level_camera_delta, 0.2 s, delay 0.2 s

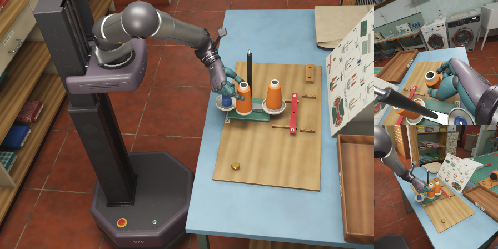R 72 1016 1082, 75 63 -21, -28 1 -96, 26, tips 15 18 124, 15 73 126, 6 45 63, -10 42 56, -22 42 51. Base. Camera 1186, -8 73 68, 99 11 0

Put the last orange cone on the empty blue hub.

R447447583499547501485t501516497i502484497m500500500r500500500l500500500
